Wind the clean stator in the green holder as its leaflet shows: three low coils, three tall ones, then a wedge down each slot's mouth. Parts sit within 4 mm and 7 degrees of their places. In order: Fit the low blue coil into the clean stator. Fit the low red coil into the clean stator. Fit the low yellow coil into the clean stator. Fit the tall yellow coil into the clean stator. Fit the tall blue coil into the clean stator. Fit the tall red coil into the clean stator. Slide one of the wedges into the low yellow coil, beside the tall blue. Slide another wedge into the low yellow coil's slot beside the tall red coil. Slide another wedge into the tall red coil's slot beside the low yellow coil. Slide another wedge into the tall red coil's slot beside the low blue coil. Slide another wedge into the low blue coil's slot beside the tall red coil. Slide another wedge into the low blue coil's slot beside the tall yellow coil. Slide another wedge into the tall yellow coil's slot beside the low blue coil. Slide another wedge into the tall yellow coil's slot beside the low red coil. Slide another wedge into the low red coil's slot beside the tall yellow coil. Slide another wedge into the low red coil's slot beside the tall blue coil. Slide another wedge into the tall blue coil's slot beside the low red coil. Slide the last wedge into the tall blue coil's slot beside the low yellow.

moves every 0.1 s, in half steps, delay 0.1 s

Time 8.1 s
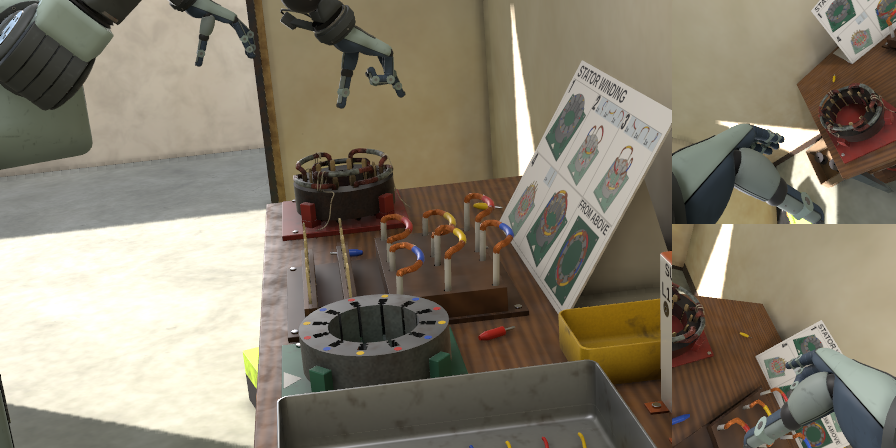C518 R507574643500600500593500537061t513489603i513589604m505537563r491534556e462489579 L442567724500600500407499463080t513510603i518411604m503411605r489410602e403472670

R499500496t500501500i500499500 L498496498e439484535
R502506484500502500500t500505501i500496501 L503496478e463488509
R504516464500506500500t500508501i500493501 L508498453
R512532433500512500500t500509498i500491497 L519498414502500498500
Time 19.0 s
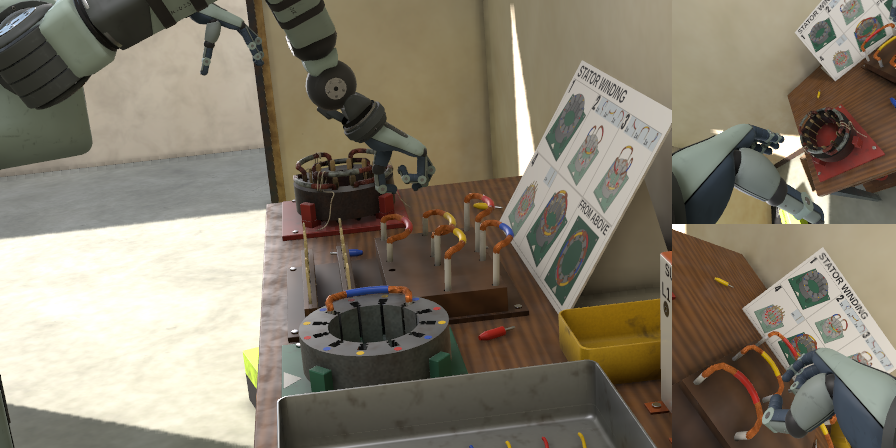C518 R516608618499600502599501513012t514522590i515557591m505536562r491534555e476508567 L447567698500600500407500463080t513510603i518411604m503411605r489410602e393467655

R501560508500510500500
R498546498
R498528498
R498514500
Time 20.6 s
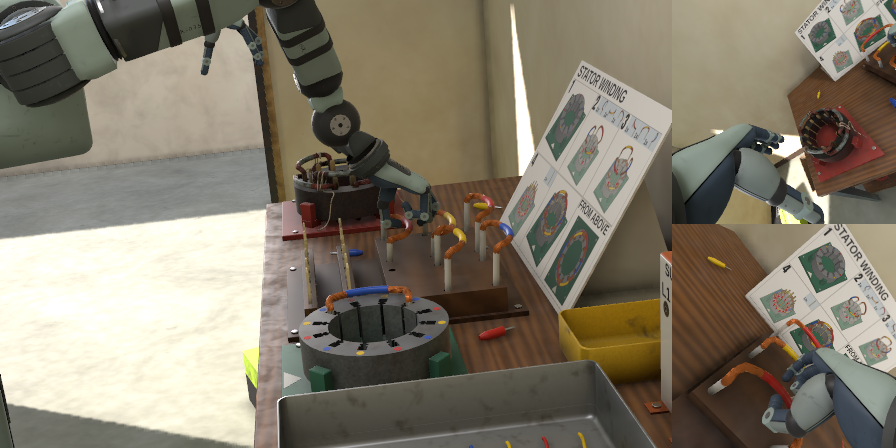C518 R516621620499600501600501505012t514522590i515557591m505536562r491534555e478520578 L447567698500600500407500463080t513510603i518411604m503411605r489410602e393467655

hold
Rt501503500i501495500
Ri501495500
Rt500502500i500495500
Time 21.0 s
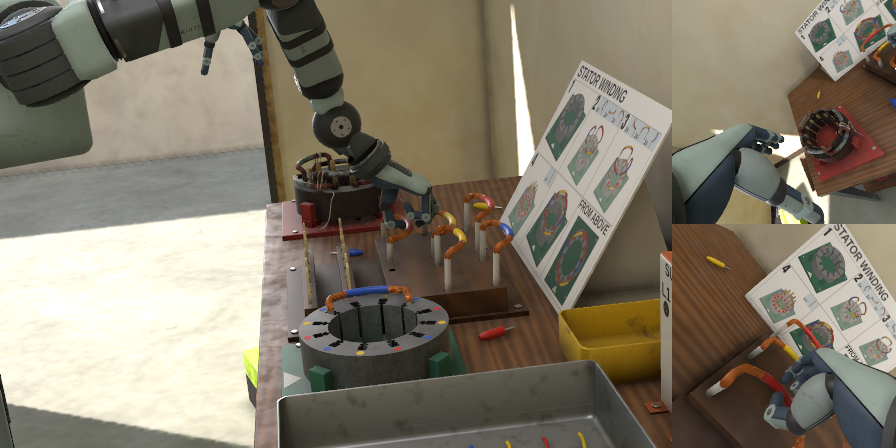C518 R517622621500600502600500505005t514526590i515551592m505536562r491534555e478520578 L447567698500600500407500463080t513510603i518411604m503411605r489410602e393467655

Rt500502500i500495500
Rt500503500i501495500
Rt500499500i500499500
Rt500505497i501495496m500500499r500500499
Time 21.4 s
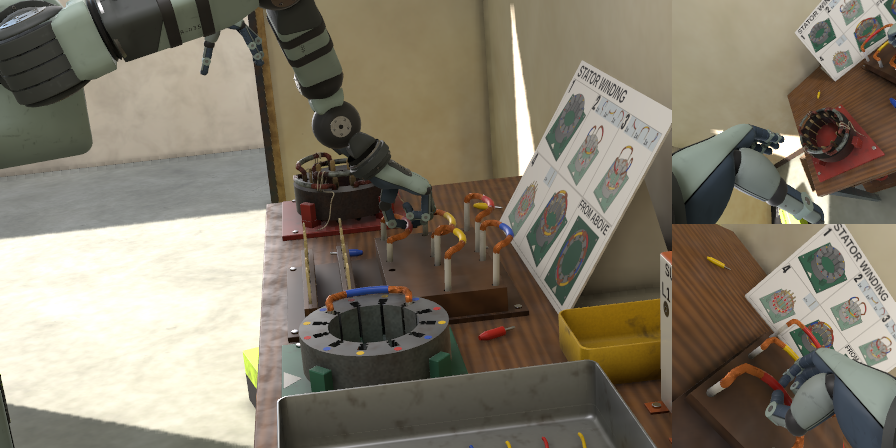C518 R517622621500600502600500505001t515528591i516546592m505536562r491534555e478520578 L447567698500600500407500463080t513510603i518411604m503411605r489410602e393467655

Rt501512493i502489492m500500497r500500498
Rt502516491i503486490
Rm500500497r500500498
R498496500t502517491i503486491m500500497r500500498
R500480500r500500498
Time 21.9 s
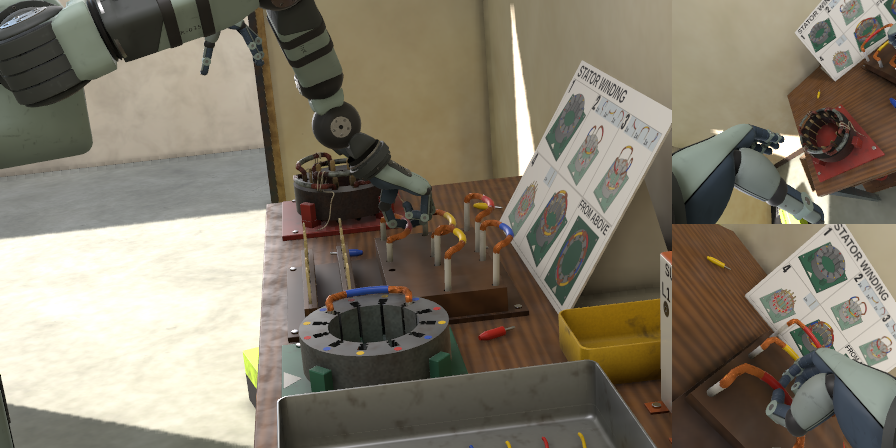C518 R517622621500600502600500505000t515529590i516545591m505536559r491534553e478520578 L447567698500600500407500463080t513510603i518411604m503411605r489410602e393467655

R500462500m500500497r500500498
R498446498r500500498
R498434498
R498414498m500500498r500501498
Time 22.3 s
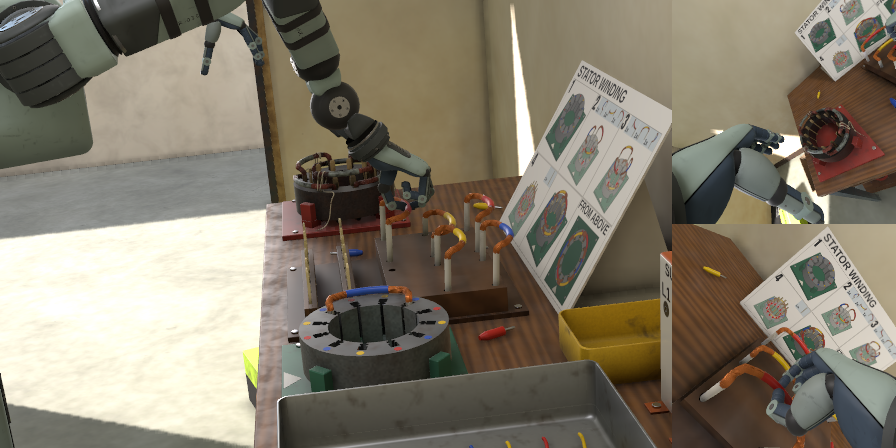C518 R517613621500600502600500505000t515530590i516545591m506536556r491534550e477515577 L447567698500600500407500463080t513510603i518411604m503411605r489410602e393467655

R499398492
R498408466500504500500e480444451
R501428432500512500500m500501499r500501498e484458434
R503456398498516500500e488472418
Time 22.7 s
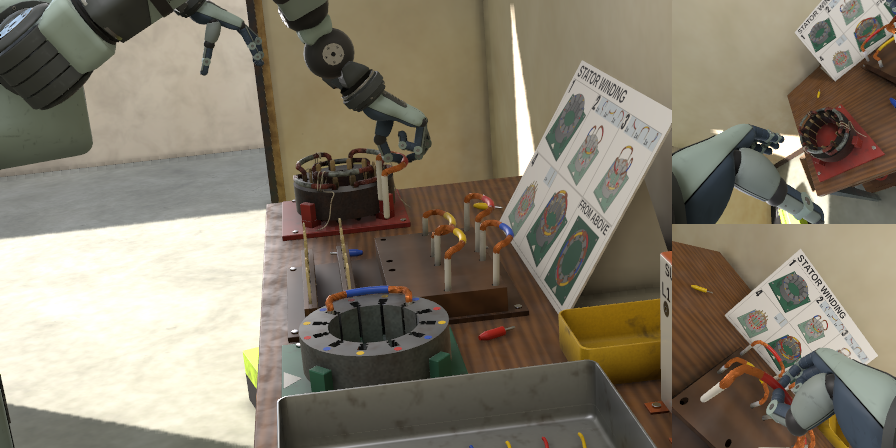C518 R517594616500600502600500503000t515530590i516545591m506537554r491535549e473502569 L447567698500600500407500463080t513510603i518411604m503411605r489410602e392467655

R504480375498520502500
R503494365500522502500
R503496365498522500500
R501498367498522500500
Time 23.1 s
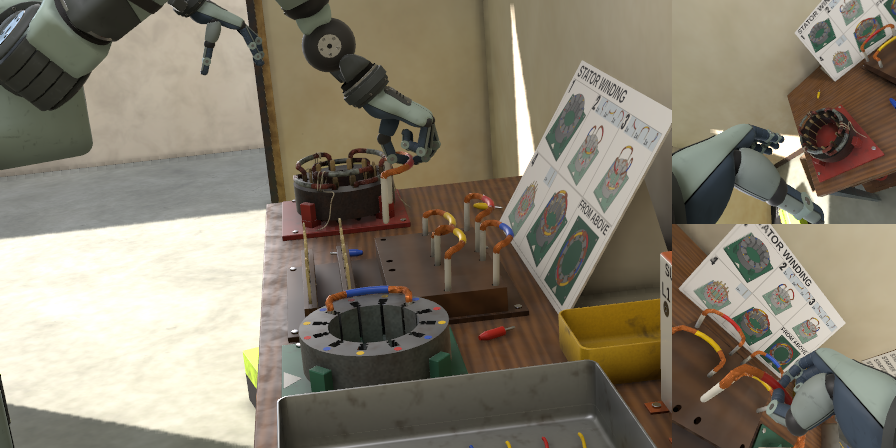C518 R518590592500600502599500490000t515530590i516545591m506537553r491535547e469497549 L447567698500600500407500463080t513510603i518411604m503411605r489410602e392467655

R501498367498522500500
R502496369498520500500e466522403
R503496367498522500500
R503498365498522502500
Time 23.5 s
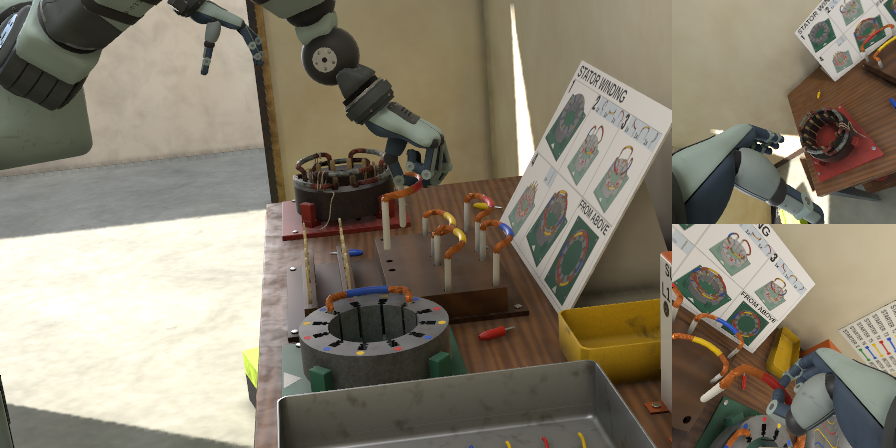C518 R518590559500600501596500472000t515530590i516545591m506537553r491535547e462500527 L447567698500600500407500463080t513510603i518411604m503411605r489410602e392467655

R502500371498520502500
R500510385498520500500
R500522405498516500500
R499530445498510500500e489536472
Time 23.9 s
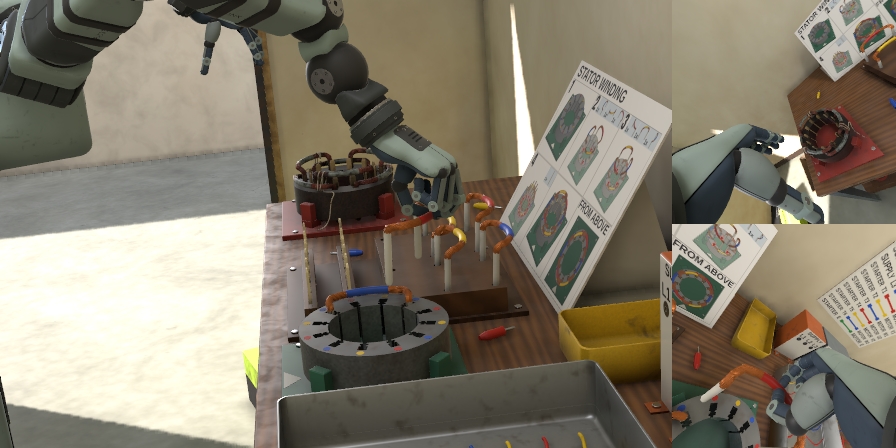C518 R519592532499600500591501457000t515530590i516545591m506537553r491535547e452507509 L447567698500600500407500463080t513510603i518411604m503411605r489410602e393467655

R499532480
R498522498
R498510502
hold
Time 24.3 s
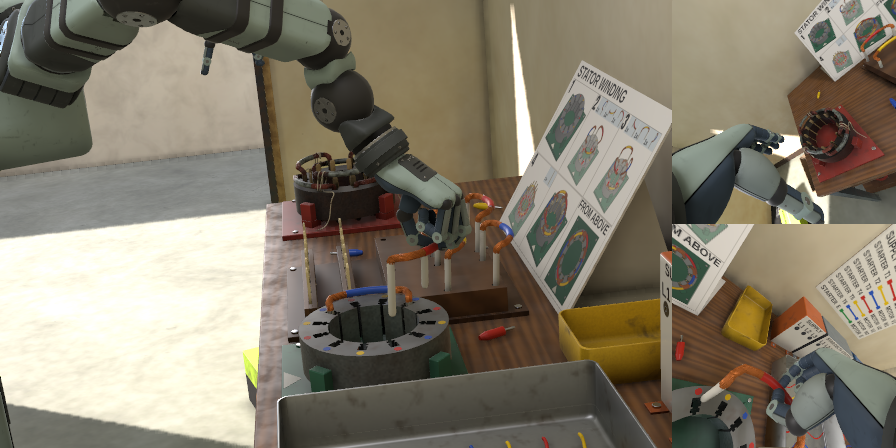C518 R519598527499600500589501455000t515530590i516545591m506537553r491535547e451513506 L447567698500600500407500463080t513510603i518411604m503411605r489410602e393467655

hold
hold
hold
hold
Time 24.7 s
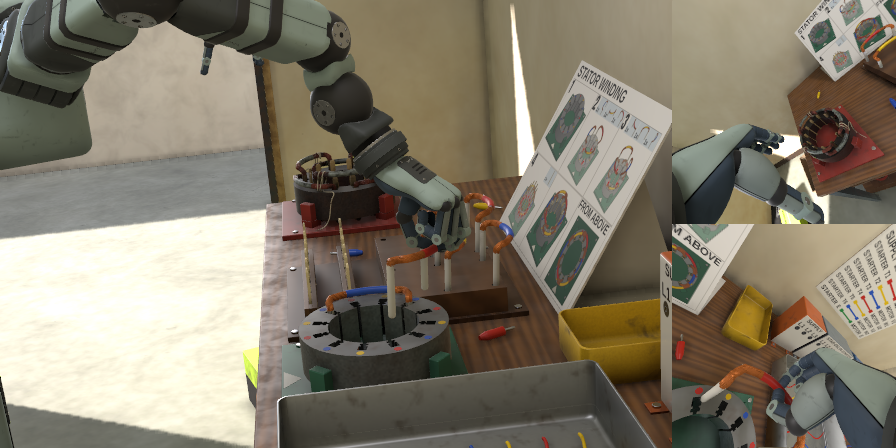C518 R519599527499600500589501455000t515530590i516545591m506537553r491535547e451513506 L447567698500600500407500463080t513510603i518411604m503411605r489410602e393467655

hold
hold
R496496503
hold
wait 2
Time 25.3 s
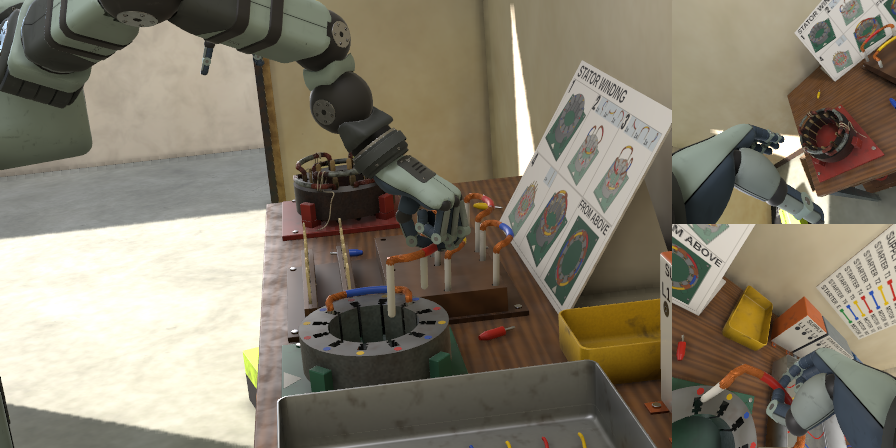C518 R519599528499600500589501455000t515530590i516545591m506537553r491535547e451513506 L447567698500600500407500463080t513510603i518411604m503411605r489410602e393467655

R496506500502500496500
R492514497505502493500
R492526497505502493500
R492534497504502497500
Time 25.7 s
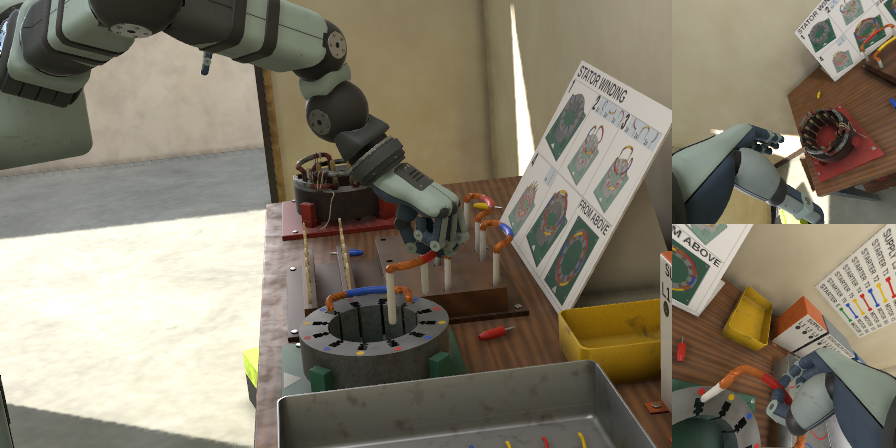C518 R518601527502600502589499454000t515530590i516545591m506537553r491535547e450515504 L447567698500600500407500463080t513510603i518411604m503411605r489410602e393467655

R494532499
R498526502
R498530504
R498538504
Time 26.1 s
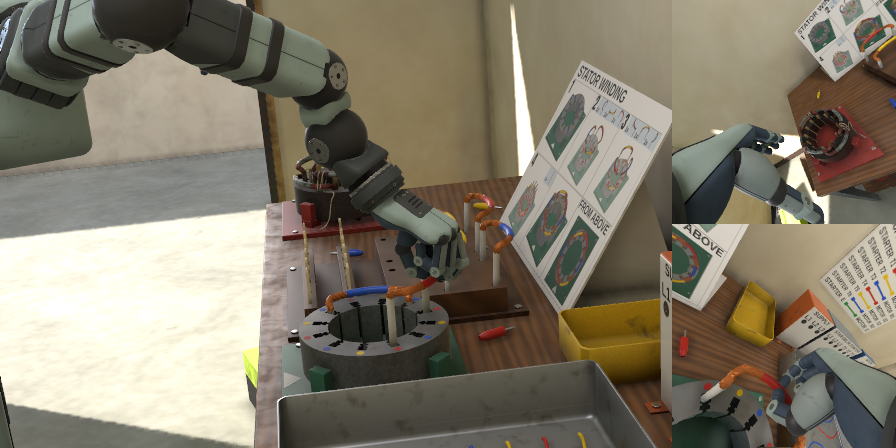C518 R518609527503600503589499454000t515530590i516545591m506537553r491535547e451519503 L447567698500600500407500463080t513510603i518411604m503411605r489410602e393467655

R496546501
R496548501
R498538502
R498526504
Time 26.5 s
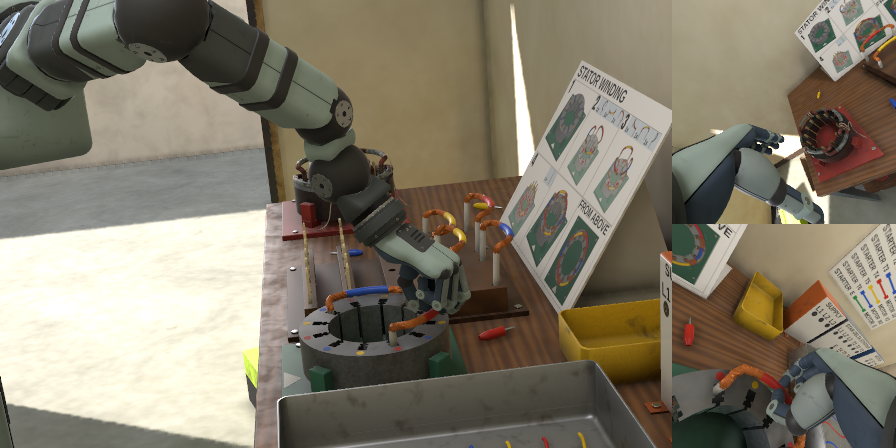C518 R518619527503600503589499454000t515530590i516545592m506537553r491535547e455522506 L447567698500600500407500463080t513510603i518411604m503411605r489410602e393467655

R496512503
hold
hold
R498496504t501508496i502492496
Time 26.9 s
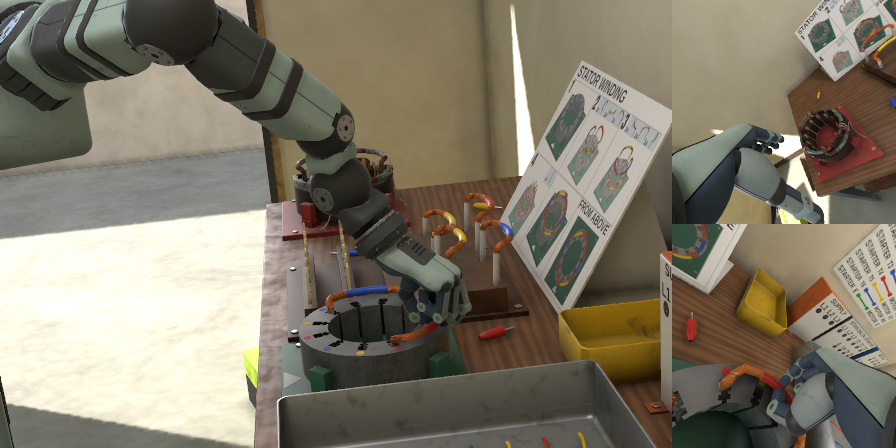C518 R518621527503600503589498454000t515530590i516545592m506537553r491535547e457523507 L447567698500600500407500463080t513510603i518411604m503411605r489410602e393467655

Rt500499500i500499500
R498494504i499500500
Rt500499500i497501500
Rt500499500i499501500
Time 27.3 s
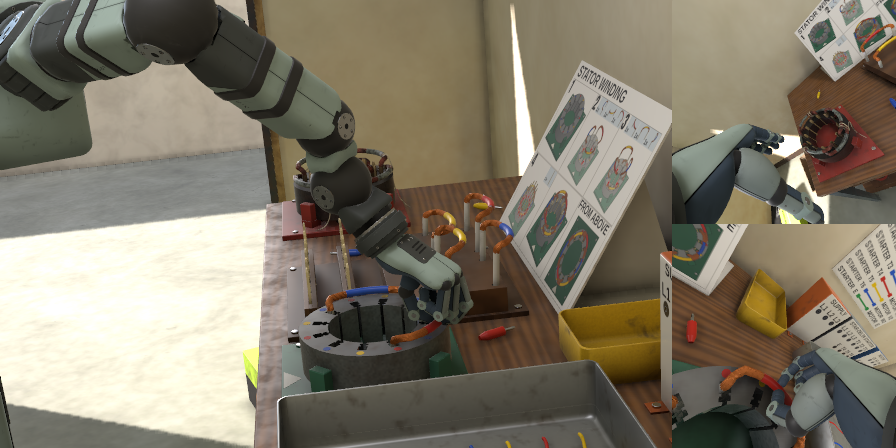C518 R518621527503600503589499454001t514528591i516546592m506537553r491535547e457523507 L447567698500600500407500463080t513510603i518411604m503411605r489410602e393467655

R496494500i499501499
R496478500t500495500i499505499e487502488
R498456500t500492500i499510499m500499504r500499504e478494483
R499432506500498498500t500494500m500499506e477480487
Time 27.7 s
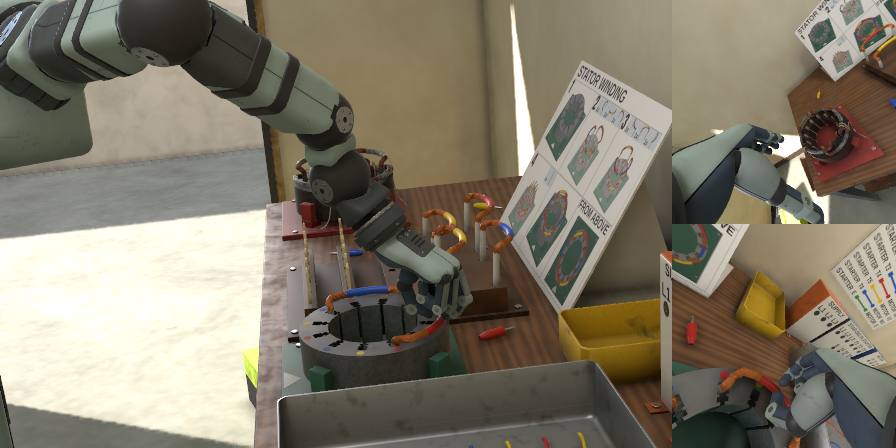C518 R518618527503600503589499454005t514526590i515549591m506537553r491535547e455523506 L447567698500600500407500463080t513510603i518411604m503411605r489410602e393467655

R499420520500496500500t500498500i499505500m500499506r500500505e486466498
R507432557498492500500m500500505r500499505
R512458596498486500500
R517482623498480502500m500500502r500499503
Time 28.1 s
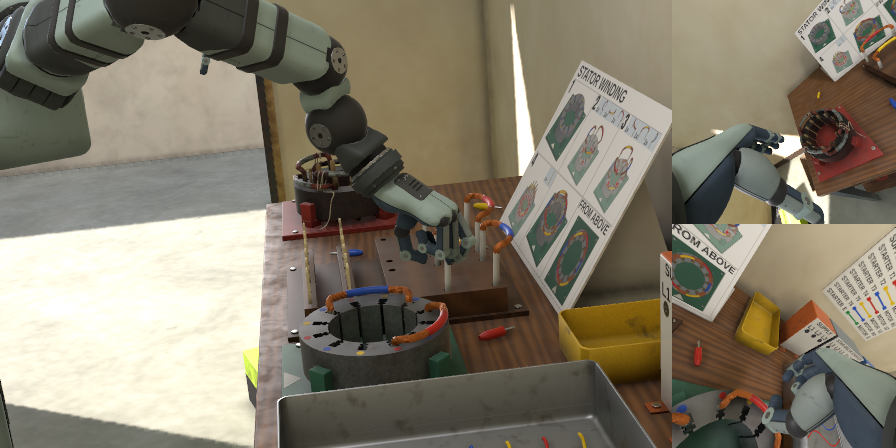C518 R519604533504600503590498457012t514522590i514556591m506536560r491535553e453516506 L447566697500600500407500463080t513510603i518411604m503411605r489410602e393467655

R518494629500478502500
R516500631500478502500
R516498633500478500500
R514498629500480500500
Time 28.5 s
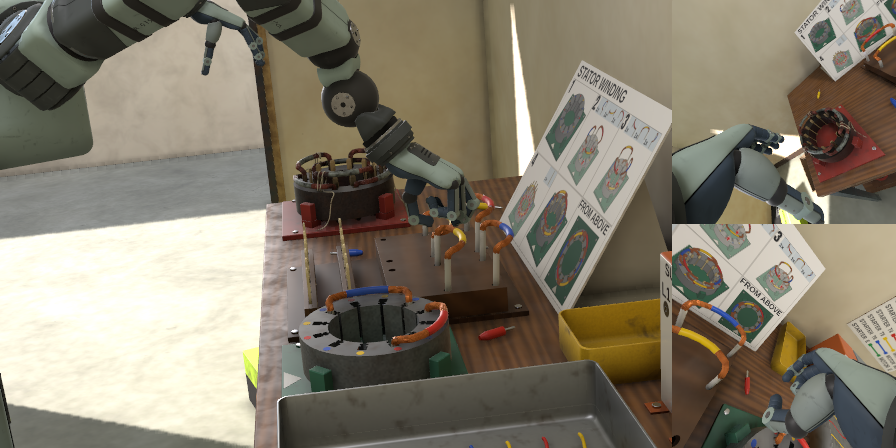C518 R524602561502600502596499471012t514522590i514556591m506536562r491534555e467508528 L448567698500600500407500463080t513510603i518411604m503411605r489410602e393467655

R516498631500480502500e534504599
R518498629500478502500e527512594
R518498629500478500500e520514595
R516502629500478500500
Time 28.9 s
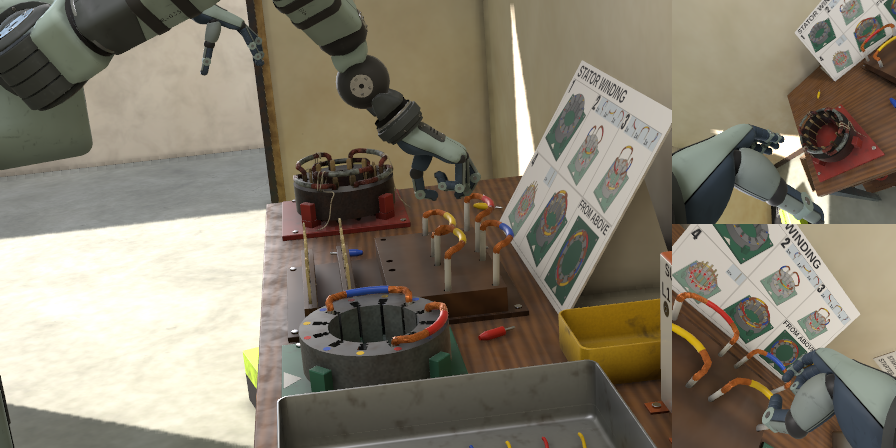C518 R529602593500600502599500489012t514522590i514556591m506536562r491534555e475508550 L447567698500600500407500463080t513510603i518411604m503411605r489410602e392467655

R515508623500480500500
R511528602500484500500
R509548576500488500500
R506560545502492498500
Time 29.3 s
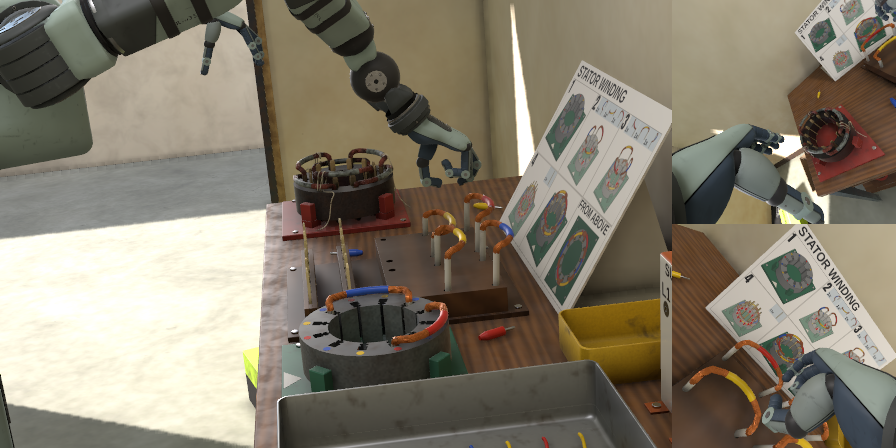C518 R532605615500600501600500501012t514522590i514556591m506536562r491534555e477514570 L447567698500600500407500463080t513510603i518411604m503411605r489410602e393467655

R502560518502496498500
R500550504
R498538500
R498522498
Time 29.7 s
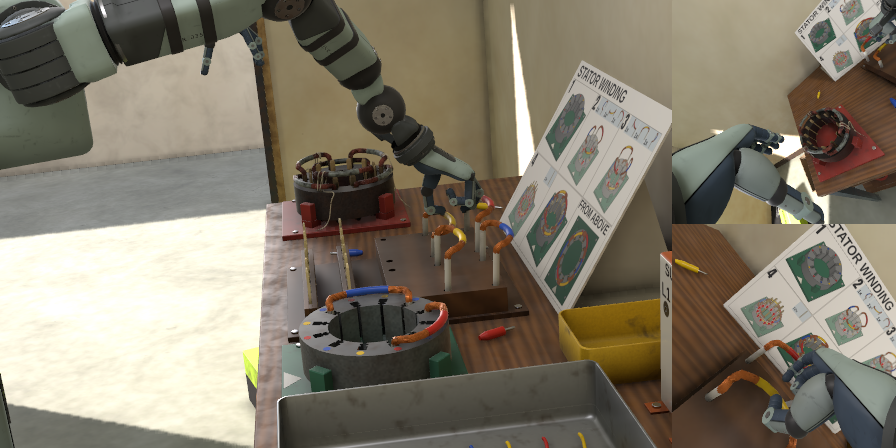C518 R533619622500600502600500506012t514522590i514556591m506536562r491534555e479524578 L447567698500600500407500463080t513510603i518411604m503411605r489410602e392467655

R496510498
R498502498
hold
hold
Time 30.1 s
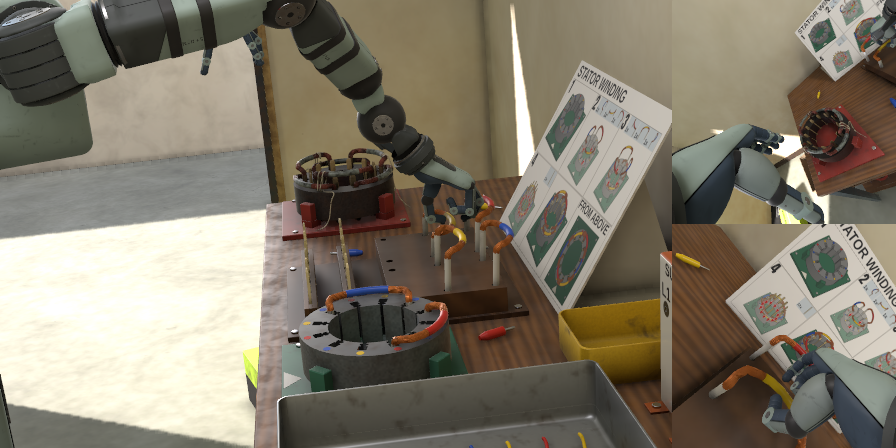C518 R533622622500600502600500506012t514522590i514556591m506536562r491534555e479526578 L447567698500600500407500463080t513510603i518411604m503411605r489410602e392467655

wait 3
R498498498
hold
R498498498
hold
hold
Rt500502500i500499500
Rt500505500i500495500
hold
Ri500495500
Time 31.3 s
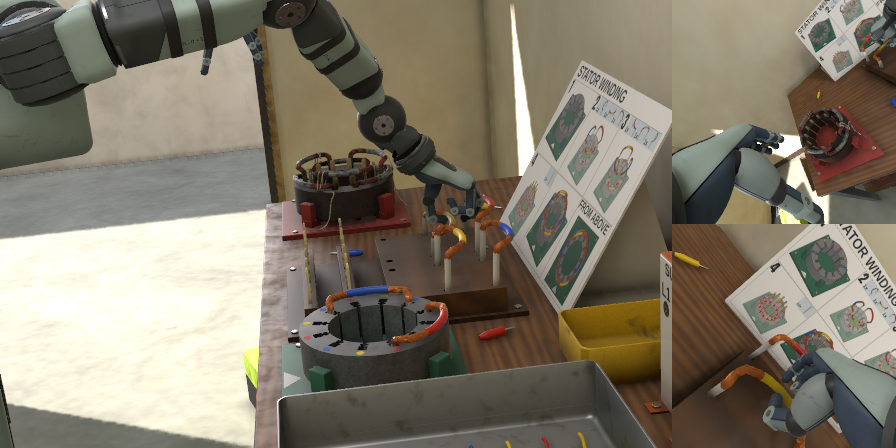C518 R533622622500600502600500506009t514524591i514555591m506536562r491534555e479526578 L447567698500600500407500463080t513510603i518411604m503411605r489410602e392467655

Ri500495500
Rt500501500i500495500
Rt500497500i501495500
Ri501495500
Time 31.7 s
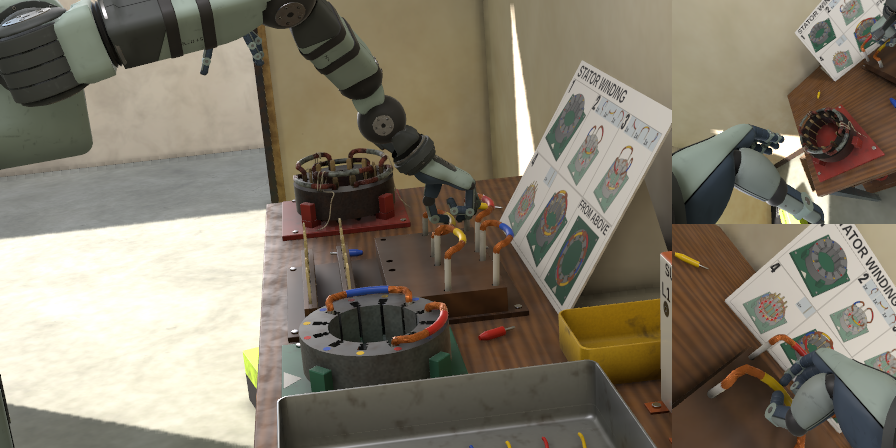C518 R533622622500600502600500506003t514527591i515549592m506536562r491534555e479526578 L447567698500600500407500463080t513510603i518411604m503411605r489410602e392467655

Rt500497500i501495500
Rt500503498i500498498
Rt501511496i501493495m500500498r500500498
Rt502513494i502492493m500500497
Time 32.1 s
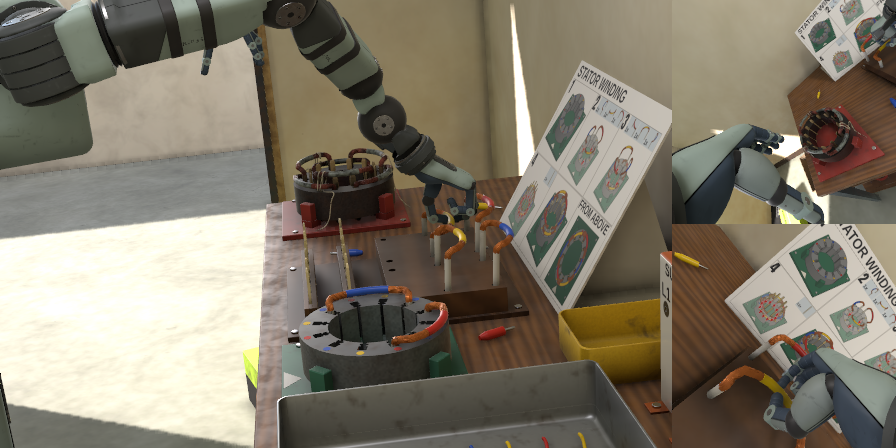C518 R533622622500600502600500506002t514525590i516544591m506536562r491534555e479526578 L447567698500600500407500463080t513510603i518411604m503411605r489410602e392467655

R496496498t501508497i501494496r500500497
R498482498t501509497i502492496m500500497
R498462500m500500497r500500498
R498446500r500500498
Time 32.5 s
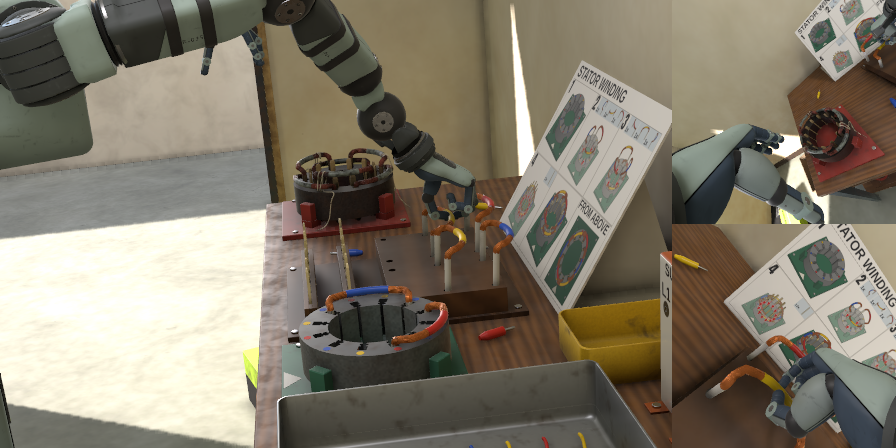C518 R533620621500600502600500505000t514528590i516544591m506536558r491534552e479525577 L447567698500600500407500463080t513510603i518411604m503411605r489410602e392467655

R498434500t501509496i502491494m500500497r500500498
R498416498t501511494i502489492r500500498
R497402496498502500500t502513493i503488491m500500498r500501498e486446482
R488406480498514500500t502514492i503487490m500501498r500501498
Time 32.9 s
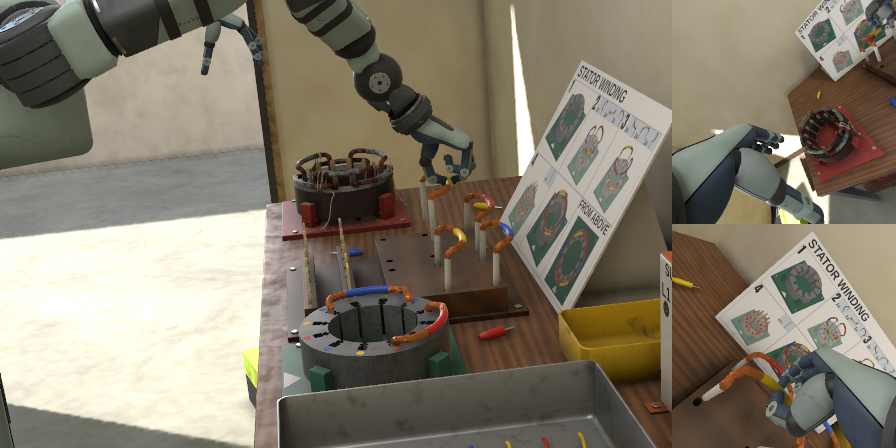C518 R533604621500600502600500505000t514528590i516544591m506536555r491534550e477515575 L447567698500600500407500463080t513510603i518411604m503411605r489410602e392467655

R477426459500530502500t502515491i503486489r500501498
R463454429500554502500
R447478405500574502500m500501499r500501499
R441492392500586502500r500501499e490478499
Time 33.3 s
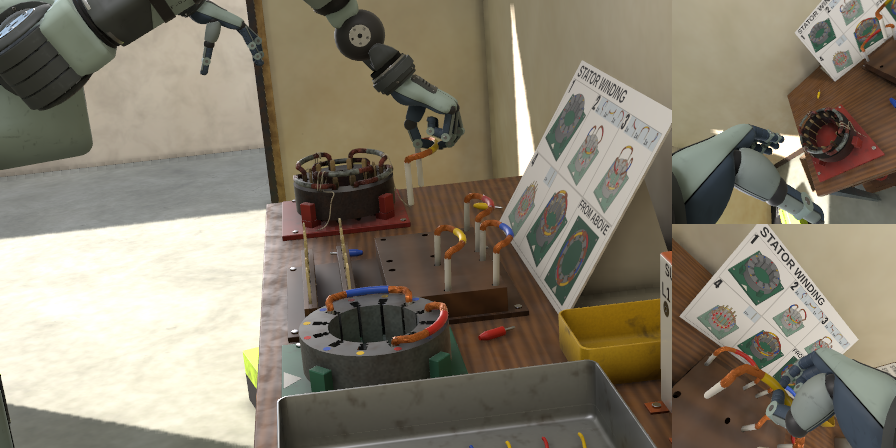C518 R528591613500600502598500482000t515528590i516544591m506537553r491535548e474505570 L447567698500600500407500463080t513510603i518411604m503411605r489410602e392467655

R440496386498588502500e481468510
R438500383498588502500e476462515
R438500385498590502500e476464513
R438498383498590502500e482472500
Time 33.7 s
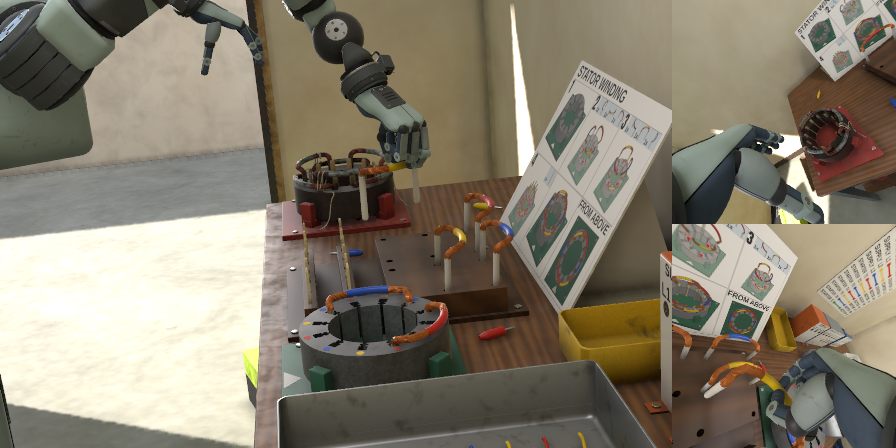C518 R514590586500600503561502421000t515529590i516544591m506538552r491536547e470498570 L447567698500600500407500463080t513510603i518411604m503411605r489410602e392467655

R438498383498588502500e489482478
R438500383500590502500e494488465
R438500383500590502500e499494447
R438500385500590502500e499500431
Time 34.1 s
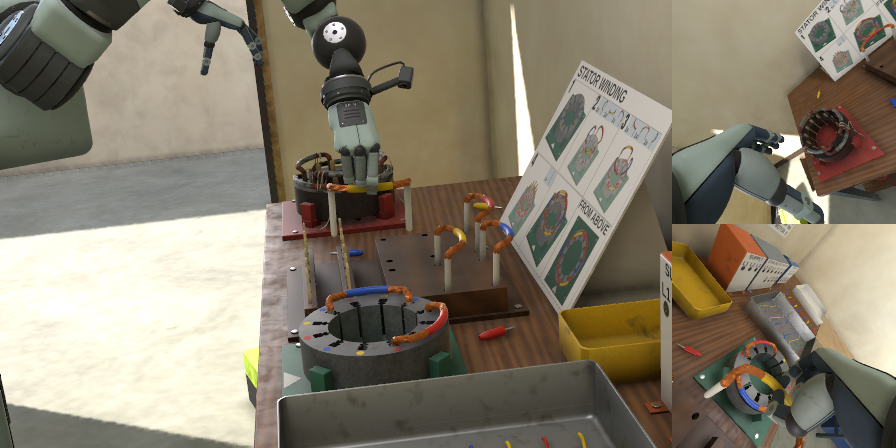C518 R500590561501600502499502400000t515529590i516544591m506538552r491536547e467492565 L447567698500600500407500463080t513510603i518411604m503411605r489410602e392467655

R436498385500590502500e495500425
R440498388500586502500e490504416
R441500394500580502500e488508420
R450514415500566502500e492514438
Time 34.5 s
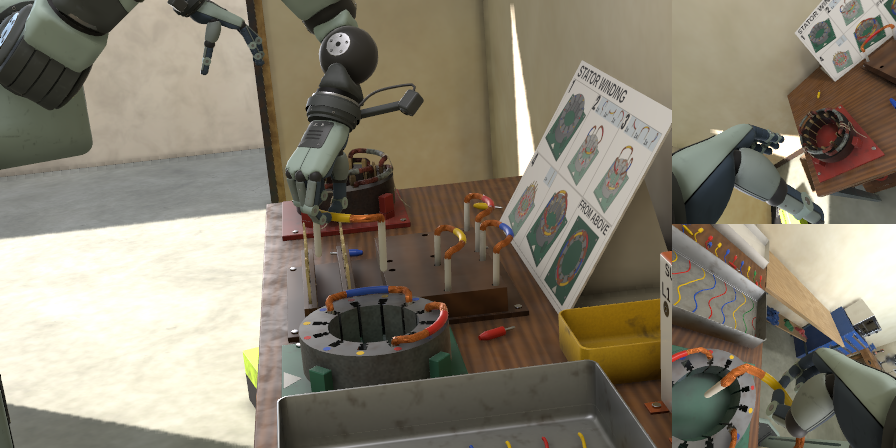C518 R487590536501600502436502423000t515529590i516544591m506538552r491536547e465492547 L447567698500600500407500463080t513510603i518411604m503411605r489410602e393467655

R465526441500546502500
R480532469498526502500
R493532491
R498522502
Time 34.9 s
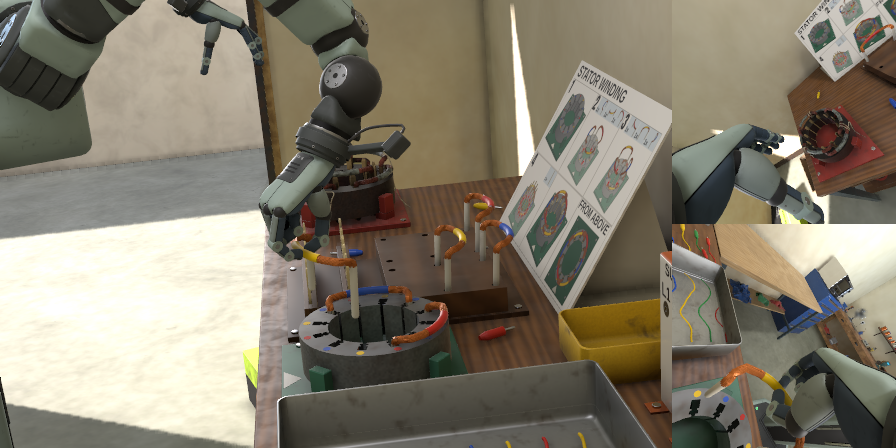C518 R481596524500600502416501445000t515529590i516544591m506538552r491536547e464496536 L447567698500600500407500463080t513510603i518411604m503411605r489410602e393467655

R498510502500500498500
R496502501
hold
hold
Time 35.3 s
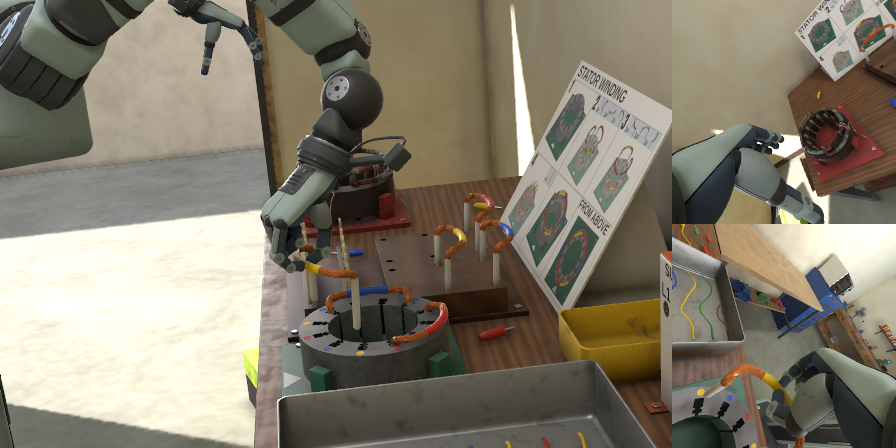C518 R481599525500600501416501445000t515529590i516544591m506538552r491536547e465498535 L447567698500600500407500463080t513510603i518411604m503411605r489410602e393467655

hold
hold
hold
hold
R496498501
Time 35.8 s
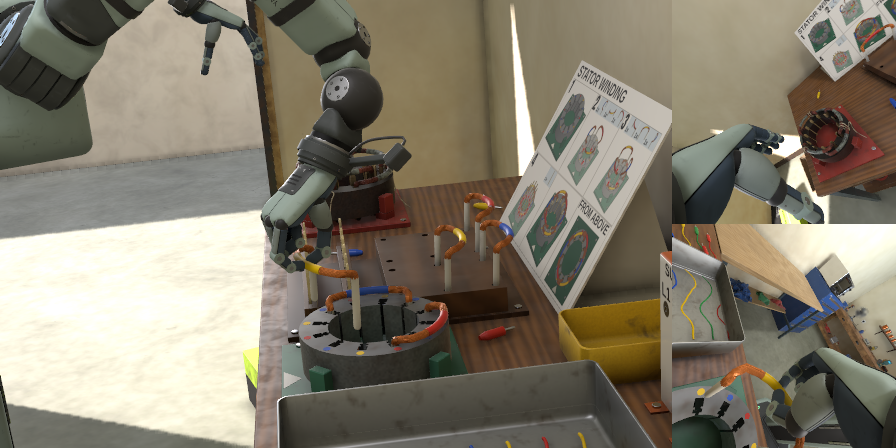C518 R481599525501600501416501445000t515529590i516544591m506538552r491536547e465498535 L447567698500600500407500463080t513510603i518411604m503411605r489410602e393467655

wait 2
R498506504500498498500
R497516506499494494500
R495526505499494494500
R495532505499496496500
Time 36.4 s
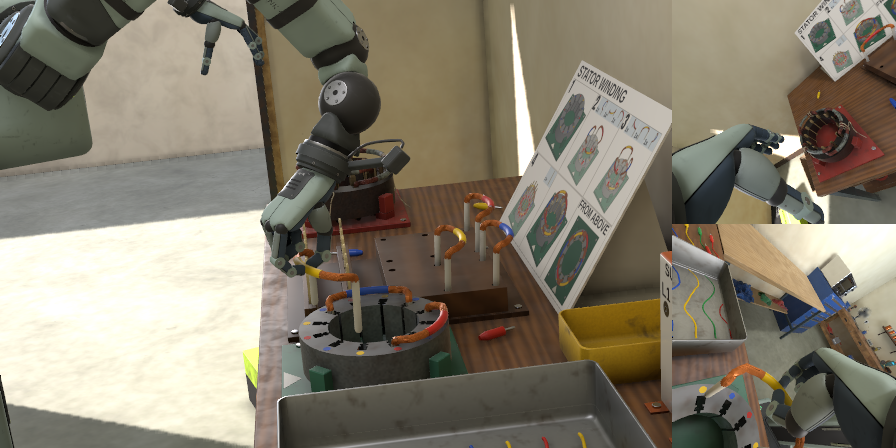C518 R481600525502600501417502444000t515529590i516544591m506538552r491536547e466499535 L447567698500600500407500463080t513510603i518411604m503411605r489410602e393467655

R498528504
R498524502500498498500
R498530502
R498540502
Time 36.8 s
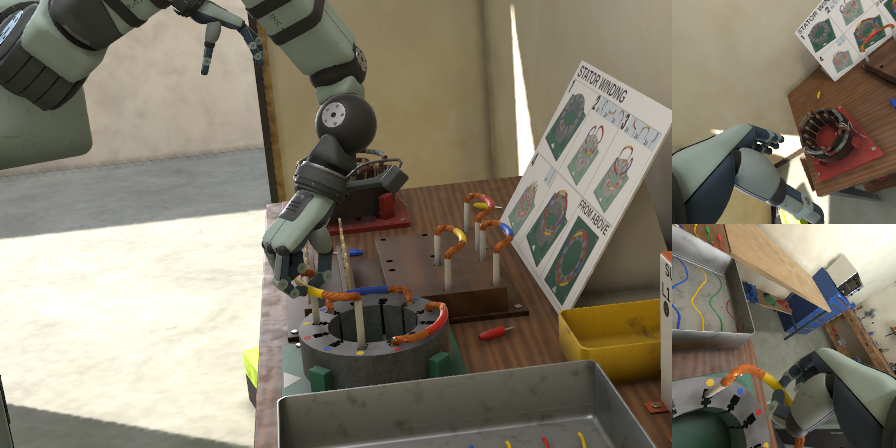C518 R481607526504600500419504442000t515529590i516544591m506538552r491536547e468503535 L447567698500600500407500463080t513510603i518411604m503411605r489410602e393467655

R498548502
R498548500t501515492
R498538500
R498526502
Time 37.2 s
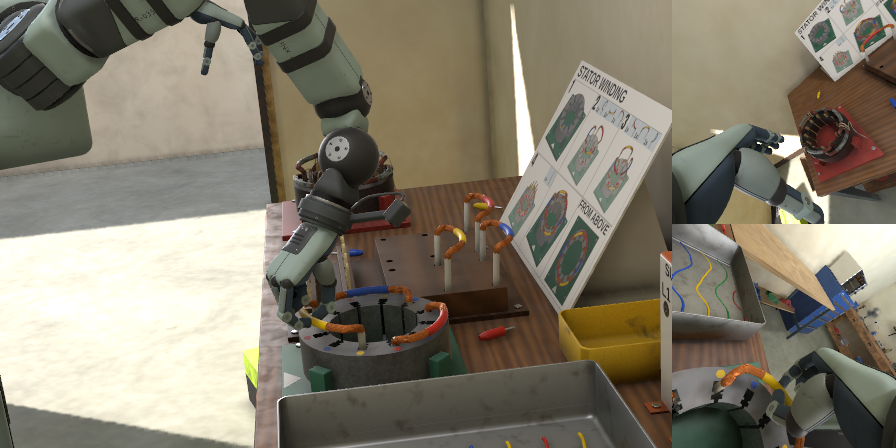C518 R481618526504600500419504441000t515529590i516544591m506538552r491536547e472510536 L447567698500600500407500463080t513510603i518411604m503411605r489410602e393467655

R496512501
hold
hold
hold
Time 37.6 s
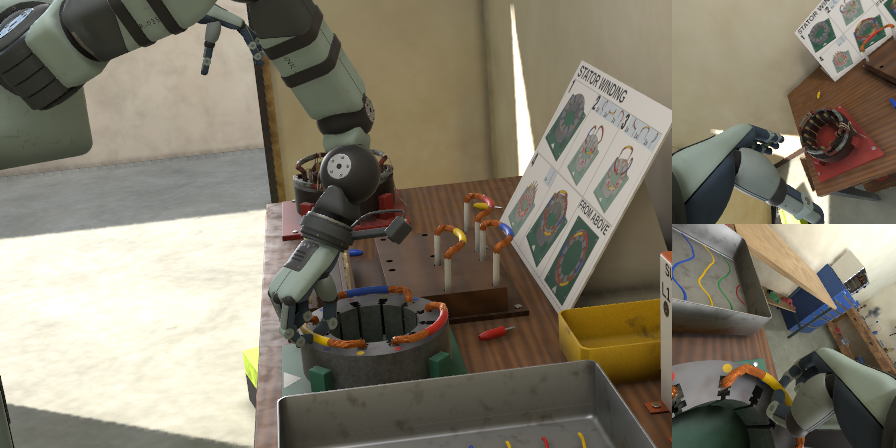C518 R481622526505600500419504441000t514529590i516544591m506538552r491536547e473513536 L447567698500600500407500463080t513510603i518411604m503411605r489410602e393467655

Rt501511494i503488492
R498496502t500504498i501496497
Rt500499500i500501500
R498496502
Rt500499500i500501500
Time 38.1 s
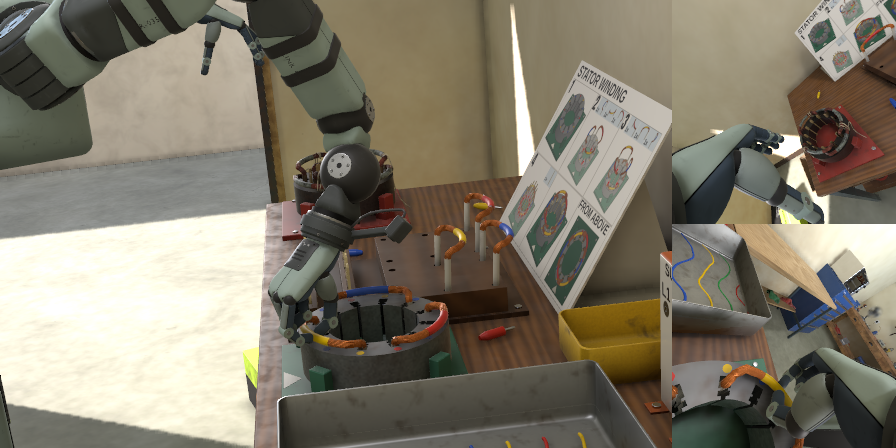C518 R481621526505600500419504441002t514527590i516545592m506538552r491536547e473513536 L447567698500600500407500463080t513510603i518411604m503411605r489410602e393467655

R498492500t500499500
R498474500t500497500i499503500
R498452502t500494501i499508500m500499503r500499502
R501430506500496500500t500494500i499510500m500498506r500499504
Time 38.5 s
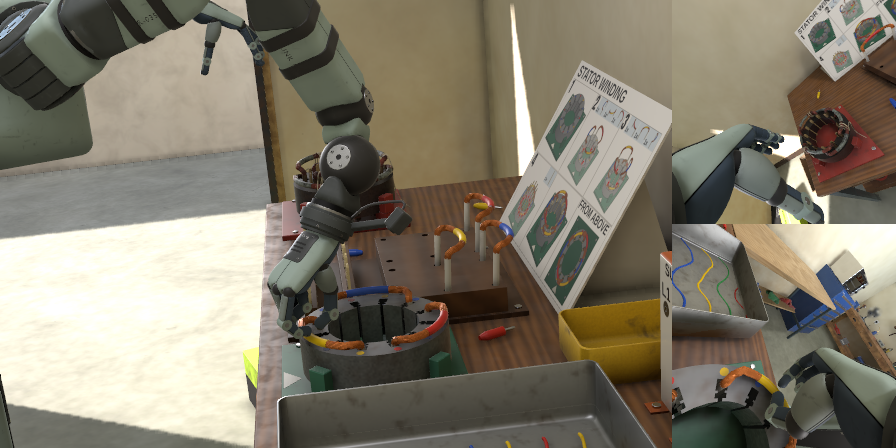C518 R481618526505600501419504441005t514525590i515547592m506538553r491536547e472511536 L448567698500600500407500463080t513510603i518411604m503411605r489410602e393467655

R506418513500486500500t500497500m500498506r500499504
R526436533498458500500m500500506r500499505
R545462558498432500500t500502500r500499504
R557482574498416502500m499501503r500499504
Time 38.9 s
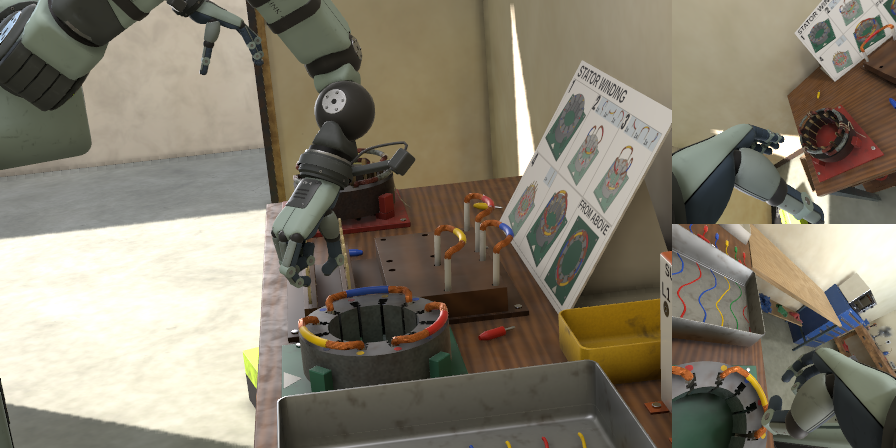C518 R485603531505600501434504425013t514521590i515556592m506536560r491534552e468500540 L447566698500600500407500463080t513510603i518411604m503411605r489410602e393467655

R563496578498410500500t500501500r500500502
R565500579498406500500
R561498576500408500500
R561498576500406500500
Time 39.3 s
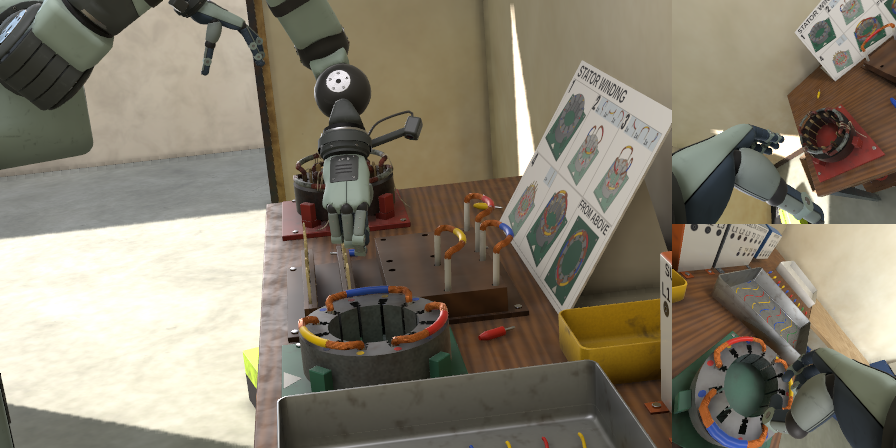C518 R500602548503600502497502400012t514522590i515556592m505537562r491534555e470496559 L448567698500600500407500463080t513510603i518411604m503411605r489410602e393467655

R563500578500406500500
R564500581500406500500
R565500579500408498500
R565498577500406498500
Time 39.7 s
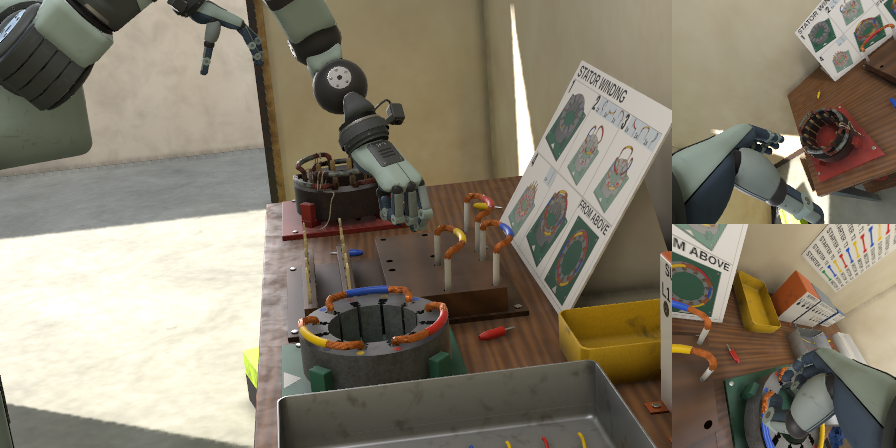C518 R514602565500600502563502423012t514522590i515556592m505537562r491534555e468495569 L447567698500600500407500463080t513510603i518411604m503411605r489410602e393467655

R563500574500408500500
R563504574500410500500
R558516570500414498500
R542538550502438498500
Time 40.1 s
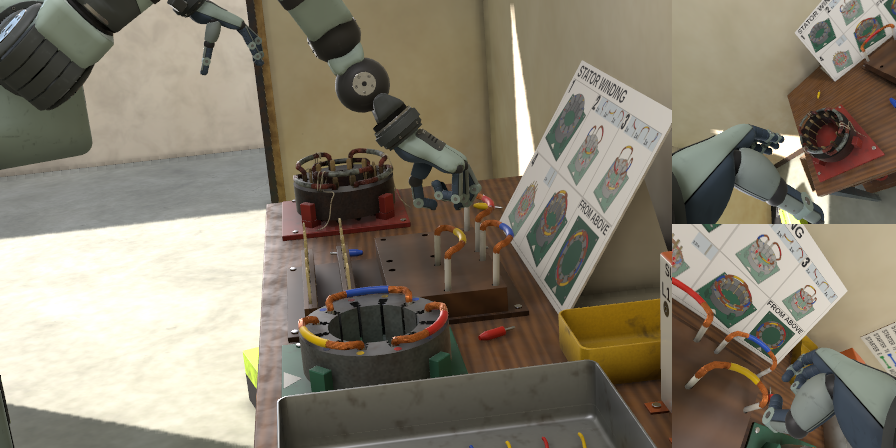C518 R528603582499600501598501481012t514522590i515556592m505537562r491534555e469496569 L447567698500600500407500463080t513510603i518411604m503411605r489410602e392467655

R525556527502464500500
R509556511502484500500
R502542502
R498522500
